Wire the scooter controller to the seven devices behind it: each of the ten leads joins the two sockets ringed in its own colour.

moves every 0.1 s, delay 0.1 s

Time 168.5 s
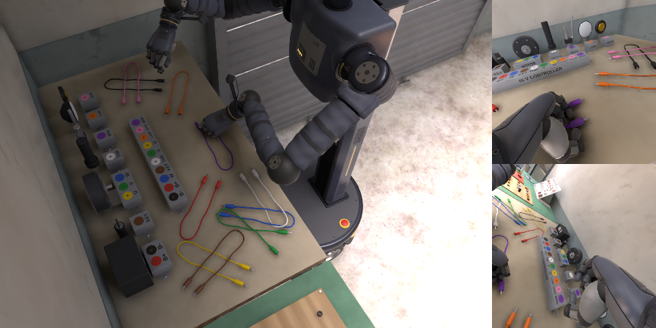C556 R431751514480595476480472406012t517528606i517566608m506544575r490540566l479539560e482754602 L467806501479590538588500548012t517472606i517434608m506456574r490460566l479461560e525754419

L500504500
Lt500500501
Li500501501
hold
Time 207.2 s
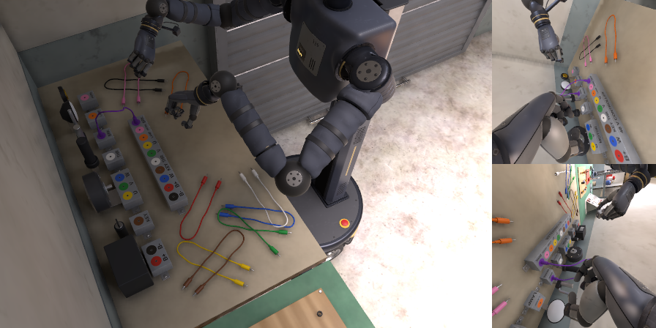C556 R404757519431568474535500406011t517529606i517566608m506543574r490541566l479539560e481759595 L448752459459582461569500428011t517472607i518435608m506457574r490460566l479461560e530742403

R496513506503518487500e497502493
R495514506503521485500e495501492
R495513506502522485500
R495512506500522484500
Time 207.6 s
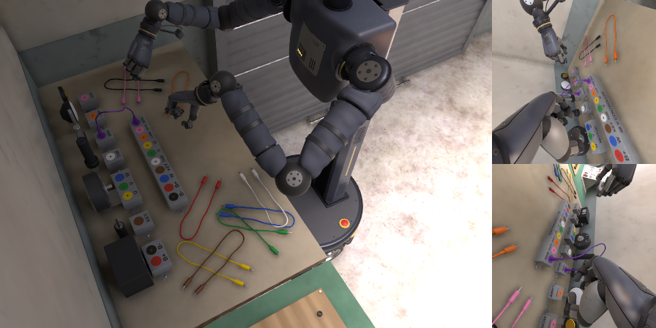C556 R402764523442581495508500400011t517529606i517566608m506543574r490541566l479539560e480759593 L448752459459582461569500428011t517472607i518435608m506457574r490460566l479461560e530742403

R496511506499522484500
R496511505498522484500
R496511505496522484500
R496510506495522485500
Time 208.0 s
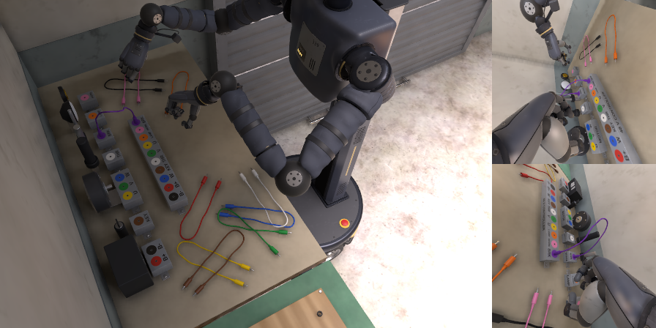C556 R401769526465593509474500403011t517529606i517566608m506543574r490541566l479539560e477760588 L448752459459582461569500428011t517472607i518435608m506457574r490460566l479461560e530742403

R496511506494522486500
R496511506493522486500
R497511506491522487500
R496510507490522488500
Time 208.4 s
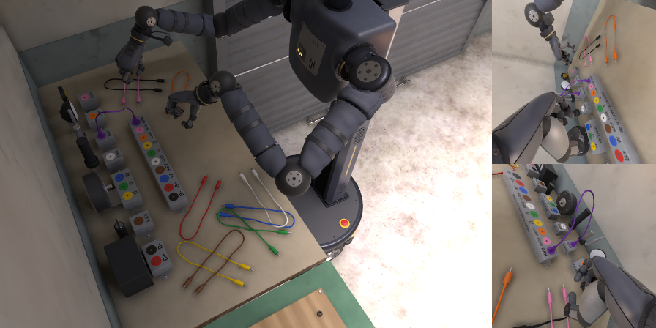C556 R400775528490599507443500418011t517529606i517566608m506543574r490541566l479539560e476761584 L448752459459582461569500428011t517472607i518435608m506457574r490460566l479461560e530742403

R497511507489522488500e506510491
R497512507488522489500
R497513507488522491500
R497513507487521492500
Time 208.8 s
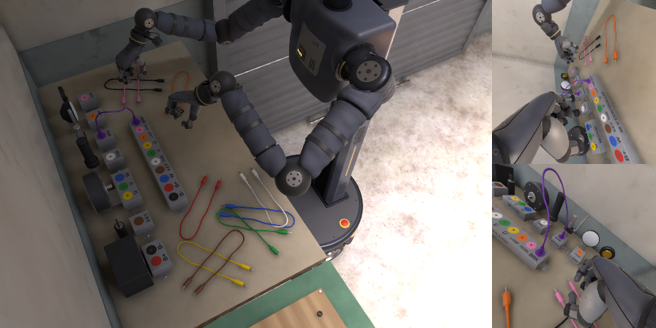C556 R399780531509599486416500446011t517529606i517566608m506543574r490541566l479539560e480767580 L448752459459582461569500428011t517472607i518435608m506457574r490460566l479461560e530742403

R497514507486521493500
R497515509486522494500
R497516510485522495500
R496518509489516497500
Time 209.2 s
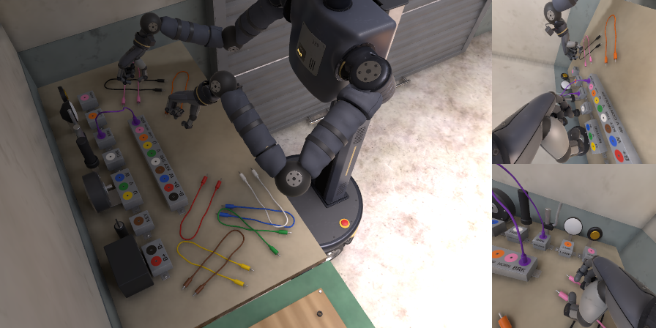C556 R398787534509592461403500477011t517529606i517566608m506543574r490541566l479539560e488773578 L448752459459582461569500428011t517472607i518435608m506457574r490460566l479461560e530742403

R495519509496507499500
R496514507
R498506503
hold
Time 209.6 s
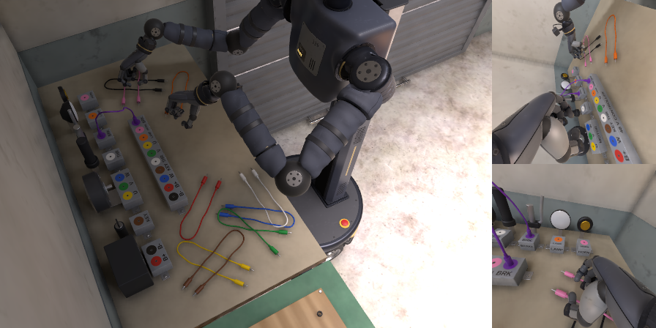C556 R396793537508590457402500483011t517529606i517566608m506543574r490541566l479539560e490775577 L448752459459582461569500428011t517472607i518435608m506457574r490460566l479461560e530742403

hold
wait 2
R501506496
R501513492500501500500
R502520490499502500500
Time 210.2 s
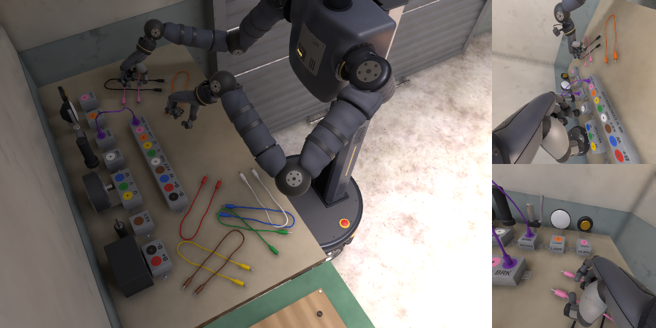C556 R396795536508590457401500483011t517529606i517566608m506543574r490541566l479539560e491775576 L448752459459582461569500428011t517472607i518435608m506457574r490460566l479461560e530742403

R502523489
R501521492500501500500
R501517496
R500512499
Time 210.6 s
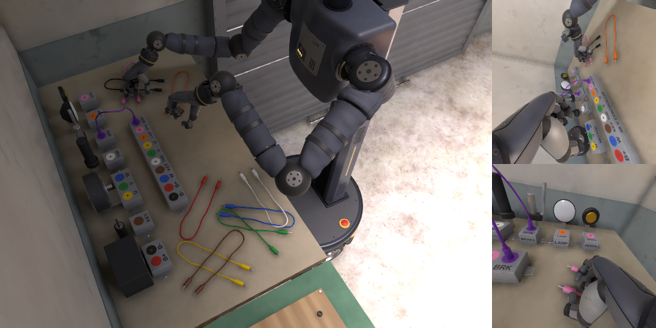C556 R397803532507590456401500485011t517529606i517566608m506543574r490541566l479539560e493777574 L448752459459582461569500428011t517472607i518435608m506457574r490460566l479461560e530742403

R500508500
hold
R501502500
hold
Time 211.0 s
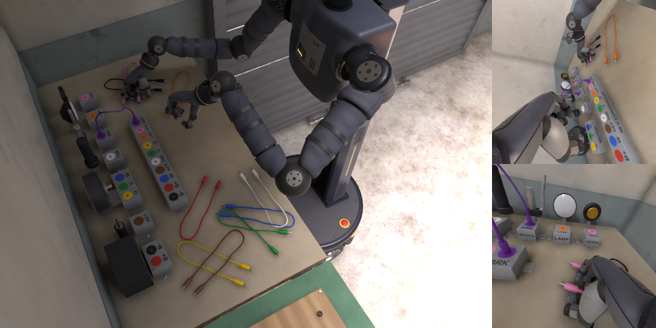C556 R397806532507590456401500485011t518529606i518566608m506543574r490541566l479539560e494778573 L448752459459582461569500428011t517472607i518435608m506457574r490460566l479461560e530742403

Rt500499500
hold
R501503500
R501504500
hold
Rt499499501
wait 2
Rt499504501i500495500
R501502500
Rt500504500
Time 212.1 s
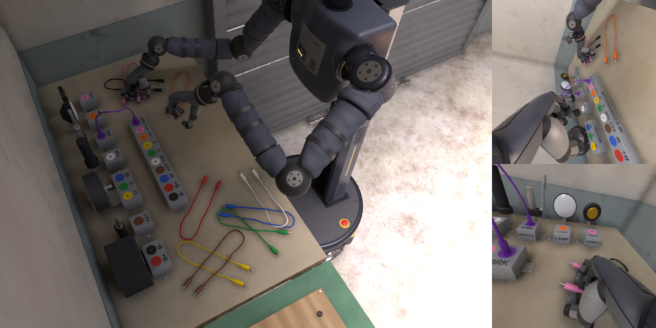C556 R397806532506590456401500485010t518529606i518565608m506543574r490541566l479539560e494778573 L448752459459582461569500428011t517472607i518435608m506457574r490460566l479461560e530742403

R500501500t500503500i501495500
Ri501495500
Rt500502500i501495500
Rt500499500i500499500
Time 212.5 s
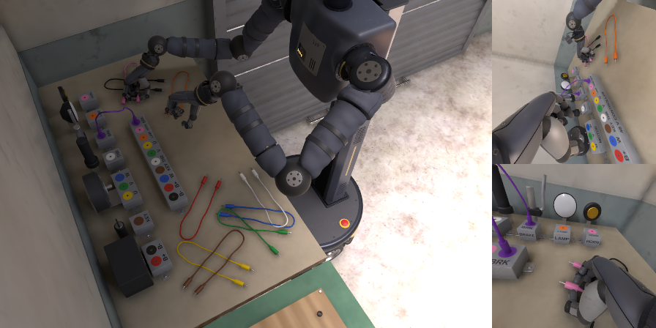C556 R397806532507590456401500485003t518533606i519558608m506543574r490541566l479539560e494778573 L448752459459582461569500428011t517472607i518435608m506457574r490460566l479461560e530742403

Rt500502498i500498498m500500499r500500499l500500499
Rt500506497i501495496m500500497r500500497l500500497
R500500500t500508496i501493496
Rt500504498i500496498m500500497r500500497l501500497
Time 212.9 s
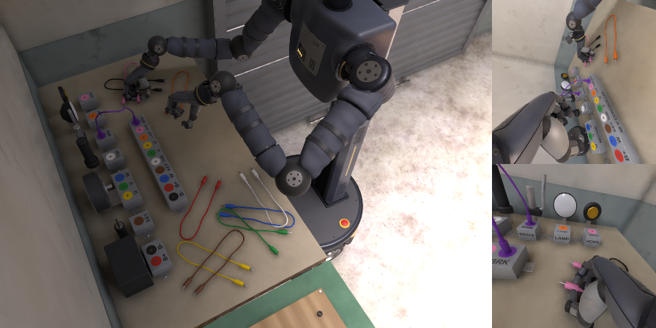C556 R397807532507590456401500485001t518534605i519557607m506543572r490541564l479539558e494778573 L448752459459582461569500428011t517472607i518435608m506457574r490460566l479461560e530742403

Rt500502500i500497500m500500497r500500497
R500500500m500500497l500500498
Rm500500497r499500497l500500498
Rm500500497l500500498
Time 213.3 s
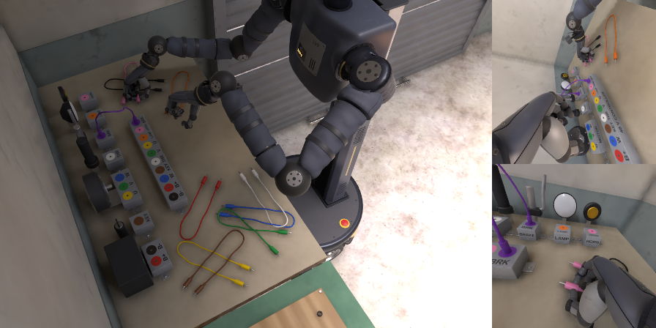C556 R397806532507590456401500485001t518534606i518557608m507543568r491541561l479540555e494778573 L448752459459582461569500428011t517472607i518435608m506457574r490460566l479461560e530742403

hold
Rm500501498r500501498l500501499
Rt500503498i501496498m500501498l500501499
R500499500t501506497i502493497l500501499 Lt500503500i500497500
R500495500t501510495i502490494r500501499 L501500500
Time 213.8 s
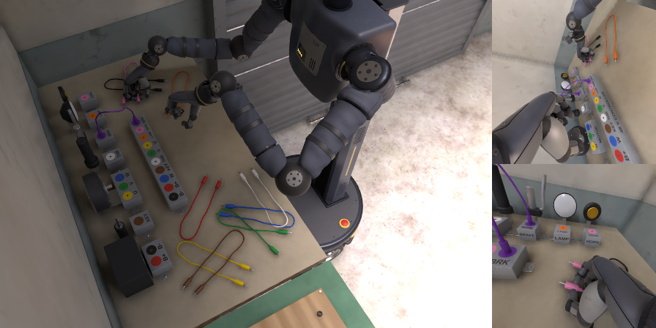C556 R397806532507590456401500485002t518534606i519557608m507544565r490541558l478541553e494778573 L448752459459582461569500428011t517472607i518435608m506457574r490460566l479461560e530742403

R500488500t501507497i501492496m500501499l500501499 L502501501
R500476500t501508496i501492496r500501499 L504502501
R501466500500500501500r500501499l500501499 L505502502
R502459499500497501500m500500499 L506503502501500499500
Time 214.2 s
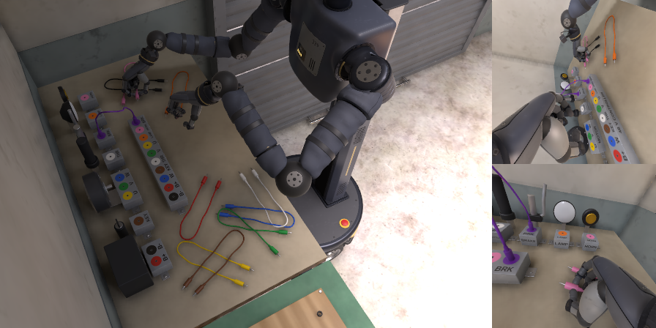C556 R397797532506590456401499485002t518534606i519556608m507545563r490542557l478542552e493777575 L450753459459582461569500428015t517474607i518432608m506457574r490460566l479461560e530743403

R505456498500494501500 L507504502
R508456497500491502500t501509496i501491495 L507504502
R510457497500490502500i501490495 L508504503
R512457496500489502500t501512494i502489494 L508504503501501499500
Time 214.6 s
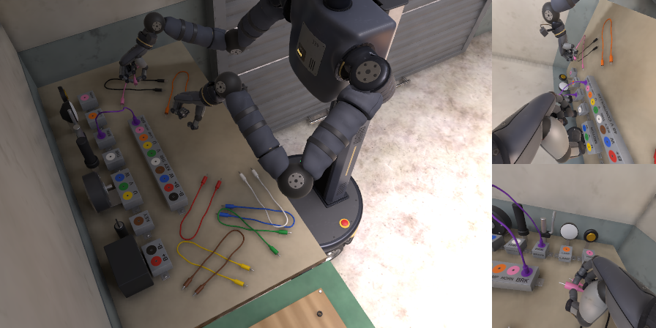C556 R400777531509590458404497473001t518534606i519556608m507545563r490543556l478542551e487772578 L453755460460583462569500428015t517474607i518432608m506457574r490460566l479461560e532744403

R514458495499488503500t501509495i502491495r500501499 L507503502
R515459495499488503500t501510495 L507503502
R516459495500487502500t501512494i502489494 L508504503501500499500
R518460494499486502500t502510495i502490494e485487500 L508504503501501499500
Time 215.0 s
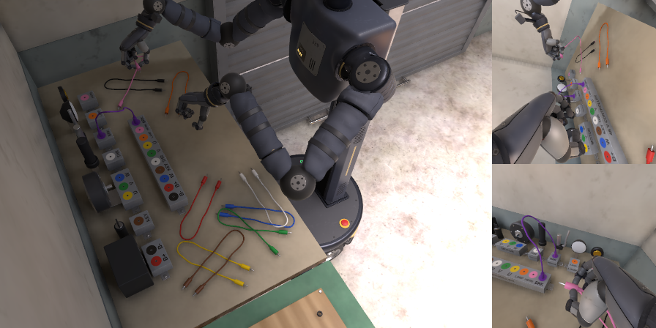C556 R407759528513590459411493456001t518534606i519556608m507545563r490543556l478542551e481767581 L456756462461584463568500427015t517474607i518432608m506457574r490460566l479461560e534746402

R519460494499486503500t502512494i502489494e486488498 L507504502
R520460494499486503500t502510495i502490495 L507504502500501499500
R520461494498486503500t501511495i501490494e485481509 L507504502
R520461494498485503500t501510495i501491495e485476516 L507504503501500499500
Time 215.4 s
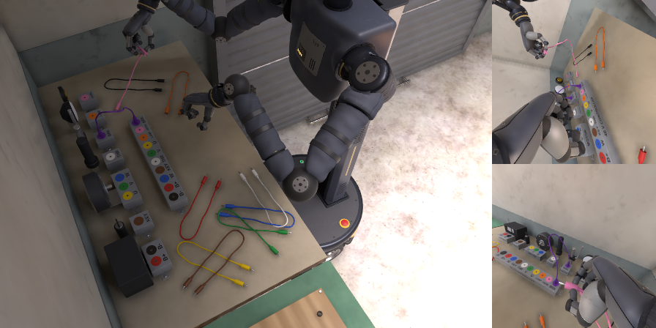C556 R416741526517590461423487438001t518534606i520556608m507545563r490543556l478542551e474760582 L459758463461585464567500426015t517474607i518432608m506457574r490460566l479461560e535747402

R520461494498485502500t501512494i501489493e485473517 L508503503501500499500
R520461494498485502500t502514493i503487493e485471517 L508503502501501499500
R520461493498485502500t502515492i503486491e486470515 L507504502501501499500
R520461493497485502500t503517490i503484489e487470511 L507504503
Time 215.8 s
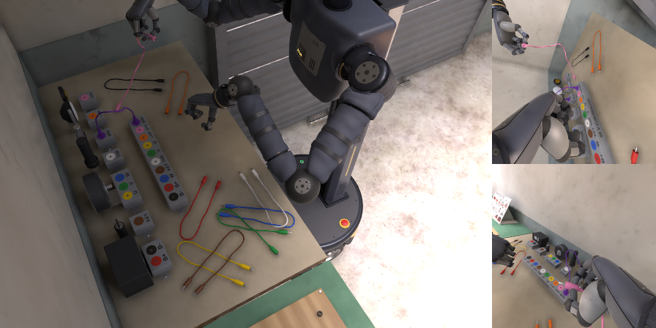C556 R425724523522590463440483422001t518534606i519556608m507545563r490543556l478542551e468747589 L462760464462586466567500425015t517474607i518432608m506457574r490460566l479461560e537748401

R520461493497485502500t503518489i504484489e487473505 L507504503501500499500
R521462493497485502500e487473503 L507504502
R523463493497485502500t502515491i503486491e488474500 L507503502501501499500
R526466492496486502500t502514493i503487492e491477500 L508503502
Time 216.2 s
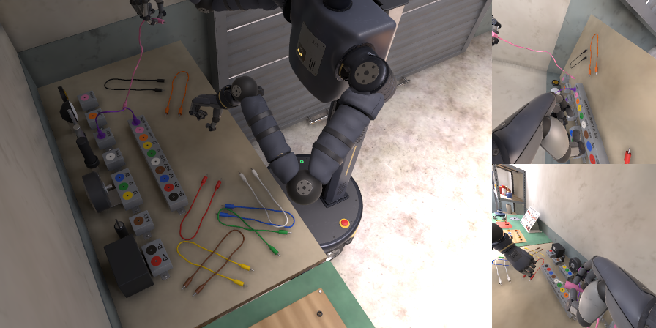C556 R434709521526590465457478412001t518535606i519556608m507545563r490543556l478542551e463737591 L465761465463587467566500425015t517474607i518432608m506457574r490460566l479461560e538749401

R529468490496486501500t501512494i502489493l500500499e491482495 L508504502501501499500
R534472489497486501500t501510495i502490494e491485491 L507504503
R538476487497486501500t501509496i500491495e493486494 L507503503501500499500
R546482484496485501500t502510495e495492494 L507504502
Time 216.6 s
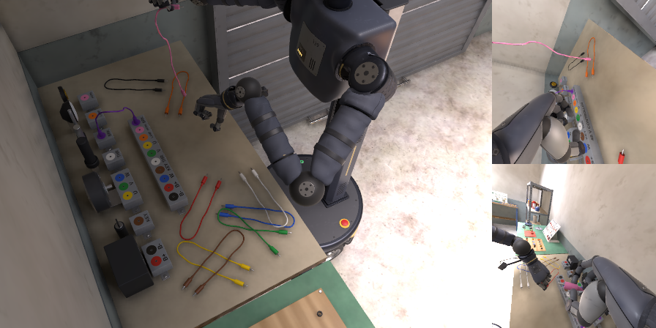C556 R450694515532589468481473406001t518534606i519556608m507545563r490544555l478542550e458727588 L469763466464588469566500424015t517474607i518432608m506457574r490460566l479461560e540751401

R552489483496485501500 L507504502500501499500
R556497481496485501500t501512494i502489494l501500501 L508503503501501499500
R555506479497487500500t502514492i503488492 L508503503501501499500
R548516478498490500500t502516491i503486491 L507504502
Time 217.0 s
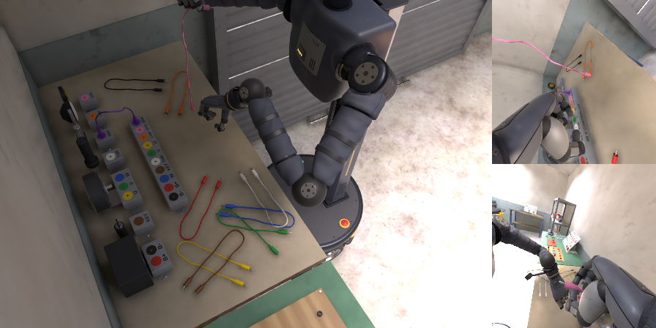C556 R475693507537588471502468405001t518534606i519556608m507545563r490544556l478542551e456728582 L472765468464588470565500424015t517474607i518432608m506457574r490460566l479461560e542752400

R535523479498493500500t502517490i503485490 L507504502501500499500
R510528482t502518489i504484489 L507504503
R488528484499499499500t502518490 L507504503500501499500
R476525485t501513493i502488493 L506504503500501499500
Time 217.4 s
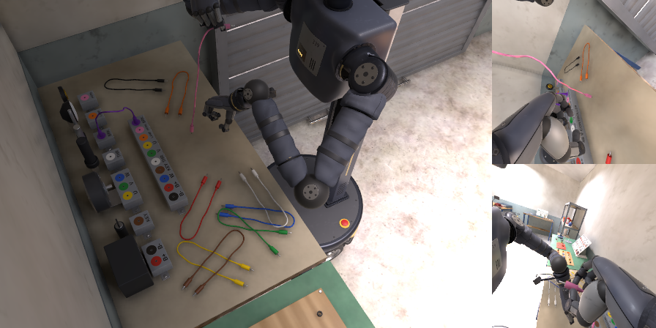C556 R482702500539588472508466406001t518535606i519556608m507545563r490544556l478542551e457734579 L475766469465589471564500424015t517474607i518432608m506457574r490460566l479461560e543753400

R472521483t501508496i502492496m500500499l500500499 L506504502
R472518482 L507504502501500499500
R472515482t501510495i500491494 L508503502
R471514481t502512494i501489493m500500501 L508503502
